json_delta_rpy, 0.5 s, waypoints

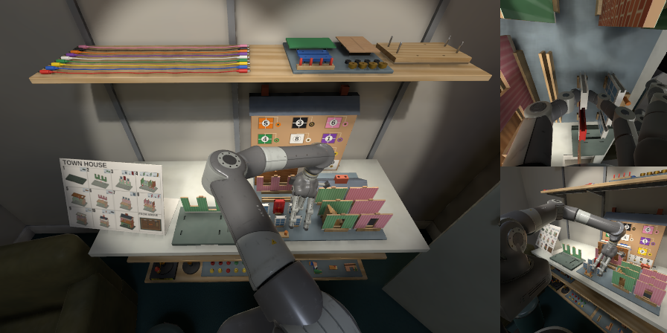R 542 -229 65, -1 22 -98, -96 28 7, 6, tips 0 -16 175, 30 112 167, 0 13 178, -30 111 168. Base. Camera 18 132 891, 68 -21 -70, -30 -96 0

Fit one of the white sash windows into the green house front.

{"arm": {"position": {"x": 0.7, "y": -0.2, "z": 18.5}, "grip": 0.00, "thumb": {"thumb_x": 0.0, "thumb_y": 13.7, "thumb_z": -5.8}, "index": {"index_x": 0.0, "index_y": -15.2, "index_z": 8.9}, "middle": {"middle_x": 0.0, "middle_y": -21.9, "middle_z": -9.9}, "ring": {"ring_x": 0.0, "ring_y": -12.1, "ring_z": 6.3}}, "base": {"forward": -0.1, "left": 0.0, "turn_left": 0.0}}
